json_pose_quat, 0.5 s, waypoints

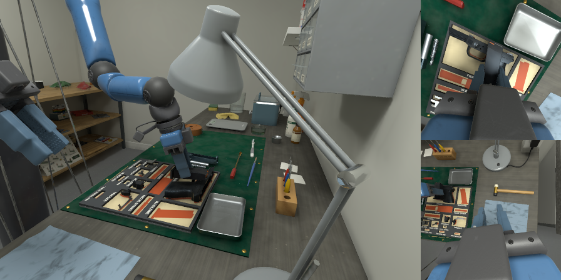R 468 -306 241, 62 16 -77, 24 -97 0, 27. L 561 2 73, 30 8 -95, 23 -97 0, 30. Base. Camera 765 -539 374, -23 91 -34, 96 26 5
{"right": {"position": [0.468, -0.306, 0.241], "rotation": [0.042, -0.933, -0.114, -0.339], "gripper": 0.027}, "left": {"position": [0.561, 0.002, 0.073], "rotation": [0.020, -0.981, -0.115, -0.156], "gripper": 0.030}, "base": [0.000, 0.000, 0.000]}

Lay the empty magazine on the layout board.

{"right": {"rotation": [0.042, -0.933, -0.113, -0.339]}, "left": {"position": [0.561, -0.101, 0.046], "rotation": [0.023, -0.977, -0.144, -0.154], "gripper": 0.000}}
